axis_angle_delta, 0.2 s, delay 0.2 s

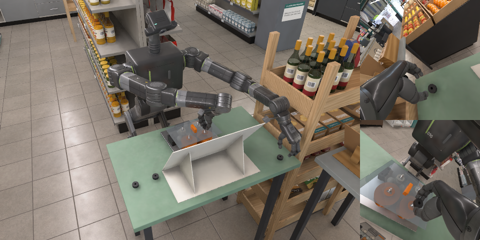R 449 73 122, 0 0 -100, -100 -1 0, 22, tips 15 28 124, 24 65 125, 6 66 125, -10 43 56, -22 42 51. L 728 351 67, 0 0 -100, -99 -13 0, 45, tips 15 -17 124, 23 -76 126, 6 -77 126, -10 -40 66, -22 -39 60. Base. Camera 1319 -508 992, -70 35 -63, 46 89 -1

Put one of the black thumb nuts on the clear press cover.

right position: -0.2 0.0 -1.5; gripper: 0.7; thumb: 0.1 1.2 -0.3; index: -0.1 -0.7 -0.2; middle: 0.0 -0.4 -0.1; ring: 0.0 0.0 0.1; little: 0.0 0.0 0.0
left position: 0.0 0.0 0.0; gripper: 4.4; thumb: 0.0 0.0 0.0; middle: 0.0 0.0 0.0; ring: 0.0 0.0 0.0; little: 0.0 0.0 -0.1
